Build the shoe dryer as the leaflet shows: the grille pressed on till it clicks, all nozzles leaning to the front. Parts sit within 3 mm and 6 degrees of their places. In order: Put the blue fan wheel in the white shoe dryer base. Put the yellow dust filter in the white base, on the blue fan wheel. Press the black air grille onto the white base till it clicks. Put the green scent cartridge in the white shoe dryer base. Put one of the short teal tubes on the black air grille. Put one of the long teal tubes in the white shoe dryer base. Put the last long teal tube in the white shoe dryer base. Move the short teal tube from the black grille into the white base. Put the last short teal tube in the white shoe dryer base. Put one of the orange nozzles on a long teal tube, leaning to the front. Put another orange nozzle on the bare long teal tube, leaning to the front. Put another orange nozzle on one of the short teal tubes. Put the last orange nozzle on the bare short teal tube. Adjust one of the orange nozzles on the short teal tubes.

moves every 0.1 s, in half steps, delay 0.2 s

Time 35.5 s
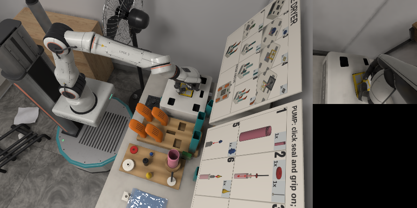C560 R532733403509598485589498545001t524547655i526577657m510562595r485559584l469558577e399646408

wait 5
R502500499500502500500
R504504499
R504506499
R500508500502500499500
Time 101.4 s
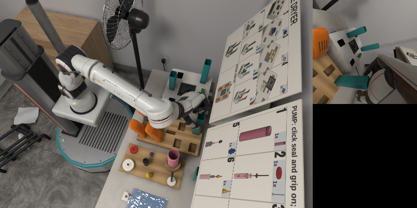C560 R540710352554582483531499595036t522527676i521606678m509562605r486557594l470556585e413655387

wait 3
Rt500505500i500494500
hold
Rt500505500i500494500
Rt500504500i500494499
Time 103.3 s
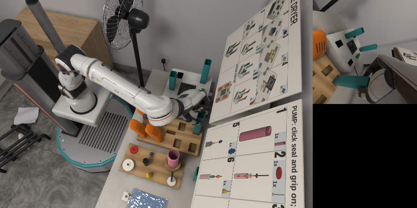C560 R539706352555582483531499595019t522538676i521594678m509561598r486557587l470557578e413654387

R469438540m500500496r500501496l500501497
R484440559m500501497r499501497l500501497
R504456572
R519470576m500502498r499502498
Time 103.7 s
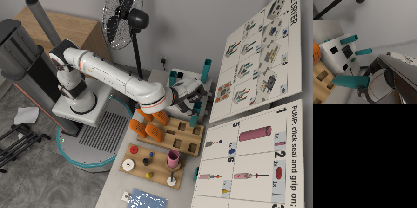C560 R534694356555582483531499595019t522538676i521594678m509561592r486558583l470558575e408651391

R525486570
R524498558
R518510541
R508516523
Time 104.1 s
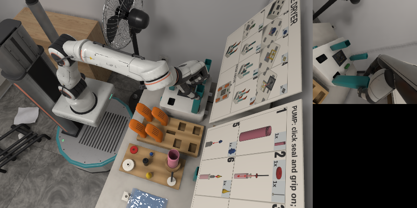C560 R538687373554582482531500595020t522538676i521594678m509563590r485560580l469559573e407649396

R502514511
R499510506
R498504501
R497500499
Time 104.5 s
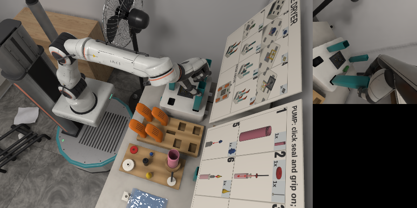C560 R540690378554582482531500595020t522538676i521594678m509563590r485560580l469559573e407649398

hold
hold
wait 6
R498502501498496501500
R500506500497494502500
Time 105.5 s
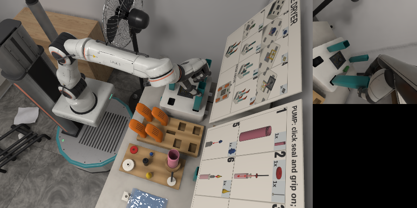C560 R540691378555582483531499595020t522538676i521594678m509563590r485560580l469559573e406649398

R499510498t500524494m500501499r500501499
R497508499
R497508499
R498508501
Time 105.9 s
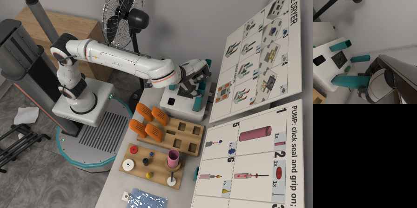C560 R541693378554582483528501596020t521538676i521594678m509564589r485560580l469559573e408650398

R497512499
R497516499t504524494
R499498498
hold
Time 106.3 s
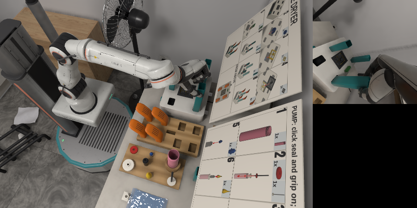C560 R540694378555582483528501596020t519538676i521594678m509564589r486561580l469559572e407649398

hold
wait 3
R497496499
R497492499
R499490498
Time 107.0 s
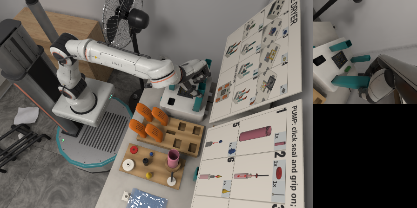C560 R541693378554582483528501596021t520537676i521594678m509564589r486561580l469559572e408650398

R497490499
hold
hold
hold
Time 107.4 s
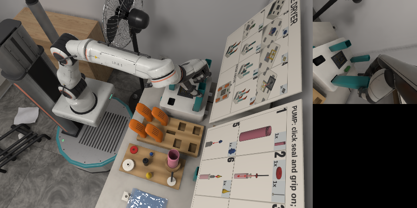C560 R541692378554582483528501596021t521537676i521594678m509564589r486561580l469559572e408650398

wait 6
R497498502500504500500
R498502504500508500500
R498504504
R498508501
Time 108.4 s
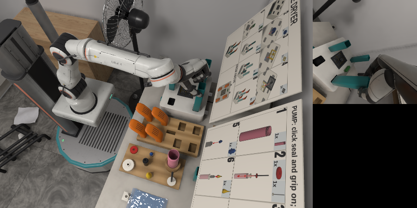C560 R540692378554582482530501595021t521537676i521594678m509564589r486561580l469559572e407649398

R498508501t504525493i504476493
R497510499
R497510499
R497508499
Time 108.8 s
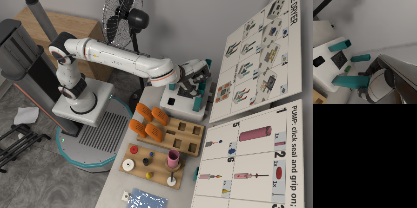C560 R541694379553582481532501595021t521537676i521594678m509564589r486561580l469559572e406649399

R497508499
R497508499
R497508499
R497508499
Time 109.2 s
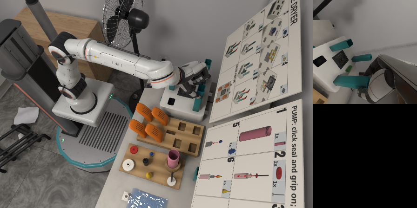C560 R541697378553582481532501595021t522537676i521594678m509564589r486561580l469559572e406649399

R497510499
R498510501
R498508501502500499500
R497508499
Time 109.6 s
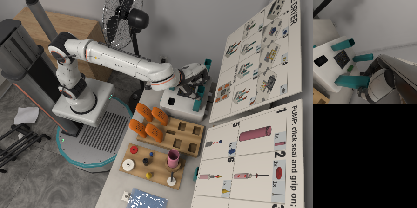C560 R541700378553582481532501595021t522537676i521594678m509564589r486561580l469559572e406649399

R497510499
R497508499
R497508499
R497506499
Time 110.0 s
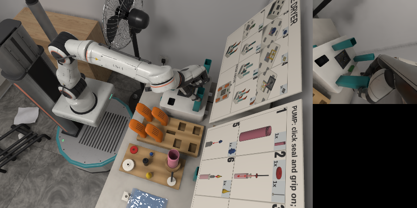C560 R541702378554582482532501595021t522537676i521594678m509564589r486561580l469559572e406649399

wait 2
Rt502519495i503482495
R498498501t501506499i501494499
Rt500499500i500501500
R499496498t500499500i500501500
Rt500498500i500501500
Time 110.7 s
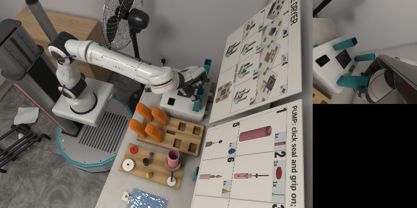C560 R540703378554582482532501595021t522537676i522594678m509564589r486561580l469559572e406649399

R496496501t500498500i500502500
R484492505t500495500i500505500m500499503r500499502l500499502
R469488511t500493500i500508500m500499508r500496504
R449478521m500499508r500497509l501497507
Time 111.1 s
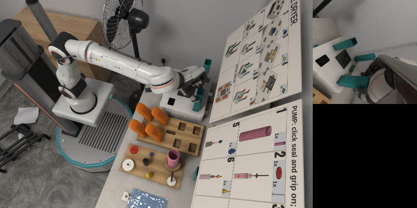C560 R540703378554582482532501595026t521534676i522598678m509564589r486561580l469559572e406649399

R437472535501500502500m500500509r500500506l501498505
R433472558m499499508r500500504
R438480577502500506500m499499507r500500503l500500502
R441490585m500500503l500500502
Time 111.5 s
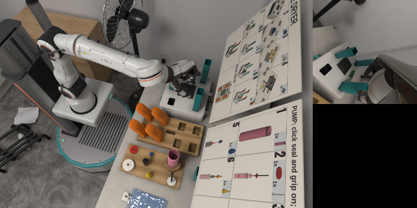C560 R529698384554582482532500595035t521528676i522605678m509563600r486558588l469556579e396645403

R440500583503500505500m500500502r500500503l501500502
R446514571503500505500r500500503l501500502
R459524558503500505500r500500503l501500502
R474534541l500500503
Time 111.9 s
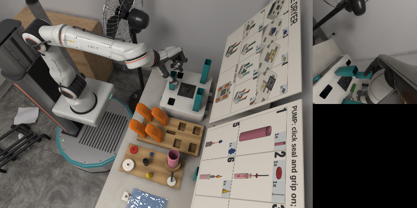C560 R516697402551584482532501595035t522527677i522605678m509562605r486557591l469556581e380643411

R485538524
R495536511
R501528502
R502520499l501499500
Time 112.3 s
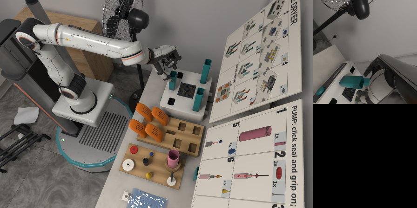C560 R511705410550585482533500594035t522527677i522605678m509562605r486557594l469556584e373643413

R501510497
hold
hold
hold
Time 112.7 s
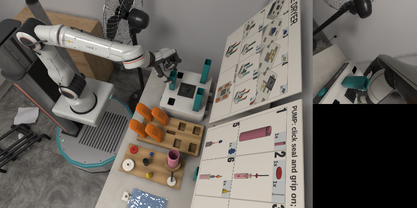C560 R511709410550585483532500595035t522527677i522605678m509562605r486557594l470555584e373643413

Rt500505500i500495500
hold
Rt500505500i500495500
Rt500504500i500495500
Rt499504500i499495500
Ri499495500
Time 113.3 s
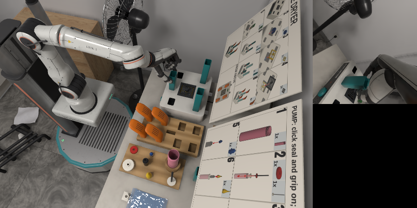C560 R511709410550585483532500595028t522532677i522601678m509562605r486557594l470555584e374643413

Rt500504500i500495500
Rt500504500i500494500
R499494503t500504499i500495499
R503486508t501513497i502486496m500500497r500500497l500501497
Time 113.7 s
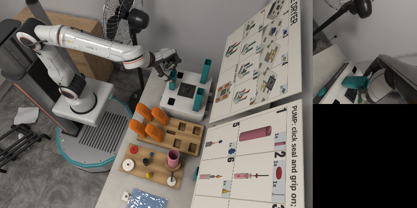C560 R511709410550585483532500595022t521535677i521597678m509562605r486557594l470555584e374643413

R512478521t502522494i503477493m500500495r500500496l501500496
R523474542t502525493i503476492r500500496l501501496
R531478558t502526493i503476493m500500495r500500496l501501496
R534486562500498500500t502525493m500500496r500500496
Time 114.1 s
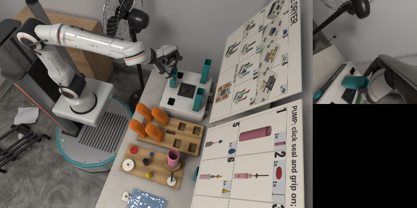C560 R513706413550585483532500595020t521537676i522594678m509562601r486557590l470556581e374643413

R531494554m500500496r500501496l500501497
R524502544m500500496r500501496l500501497
R516508532m500500496r500501496l500501497
R509514518m500500496r499501496l500501497
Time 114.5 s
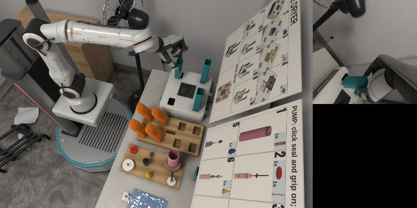C560 R520704426549585482532501595019t521537676i521594678m509562596r486558585l470557577e379643412

R503514508m500501496l500501497
R499510503r499502498l500501498
R497504499m500502498r500502498
hold
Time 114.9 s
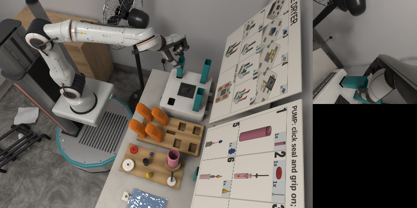C560 R522707430549585483532501595020t521537676i521594678m509563591r486559581l469559573e382643412

hold
R499498498
hold
hold
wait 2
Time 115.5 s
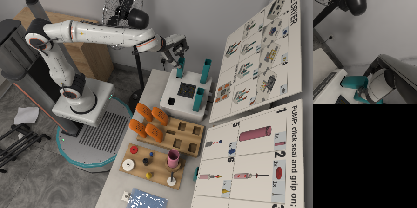C560 R522707429550585483532500595020t521537676i521594678m509564589r486560580l469559572e381643412

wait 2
R497500499499498498500
R497502499501496497500
R497506499501496497500
R496508498499498498500
R497510499
R497508499
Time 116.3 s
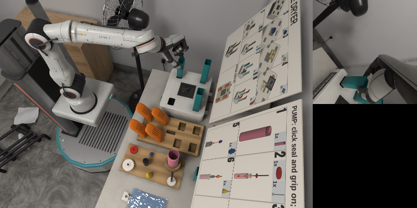C560 R522708430551584484530500596020t521537676i521594678m509564589r486560580l469559572e381643412

R499510498
R499510498
R499510498
R499510498
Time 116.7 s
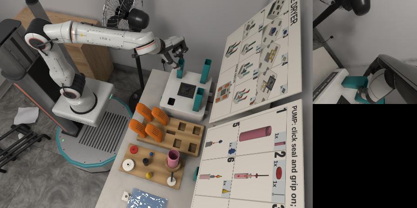C560 R522710429552584484529500596020t521537676i521594678m509564589r486560580l469559572e381643412

R499510498
R500510500
R500508500
R499508498
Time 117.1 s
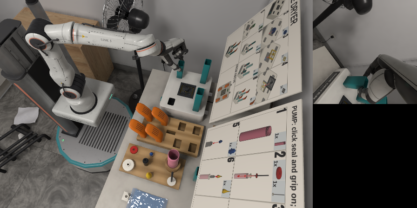C560 R522713429551584484529500596020t521537676i521594678m509564589r486560580l469559572e382643412

R499510498
R499510498
R499510498
R499510498
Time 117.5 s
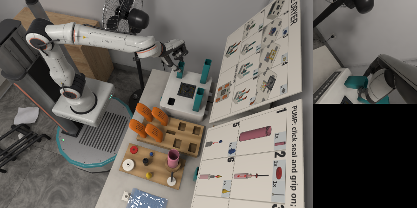C560 R522715429552584484529500596020t521537676i521594678m509564589r486560580l469559572e382643412

R499510498
R499510498501502502500
R499508498
R498504501500500500500
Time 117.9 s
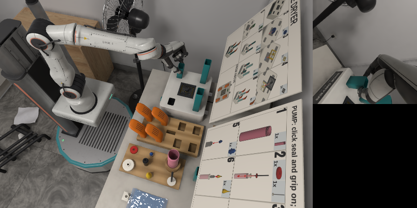C560 R522718429551584484529500596020t521537676i521594678m509564589r486560580l469559572e383643412

hold
hold
R499498498
Rt500514497i502486497
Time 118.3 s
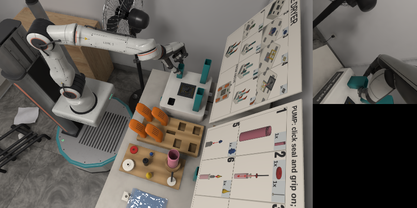C560 R522719429551585484530500595020t521537676i521594678m509564589r486560580l469559572e383643412

Rt500501500i500499500
R499496498t500499500i500501500
Rt500499500i500501500
Rt500498500i500501500
Rt500498500i500502500
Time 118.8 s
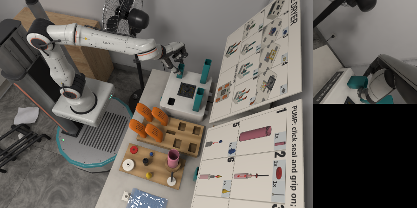C560 R522719429551585484530500595023t521536677i521596678m509564589r486560580l469559572e383643412

R496490501t500492500i500509500m500500503r500498503l500499502
R491480501m500498510r500498509l501497508
R486464500m500497511r500498508l500499506
R480448499m500498510r500499504l500499503
R481442482m500500506r500500503l500500502
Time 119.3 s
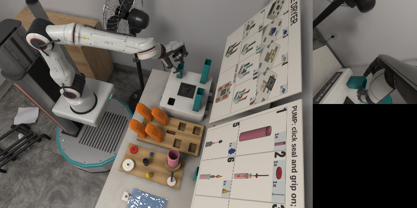C560 R521717430551585484530500595034t521529677i521604678m509563594r486558584l469557576e382643412

R486450449r500500503
R495464420498500501500m500500502l501500502
R499480400r500500503l501500502
R504492394496502501500r500500503l500500502
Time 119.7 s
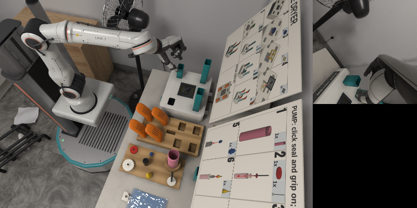C560 R518706425551584484530500595036t521527677i521606678m509562604r486558590l469557580e378643412

R508498392l500500502
R508502389494502502500
R508504392494502502500l501499501
R509504394494504502500l501499501
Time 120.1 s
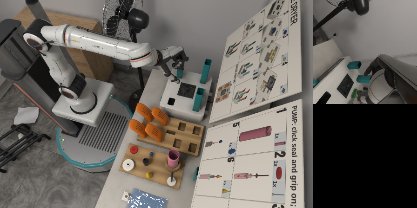C560 R519703403551584482530502595035t521527677i521606678m509561605r486557593l469557583e382643410

R510508392494504502500l501499501
R510508392494502499500
R509510394494502499500
R510510395493502500500
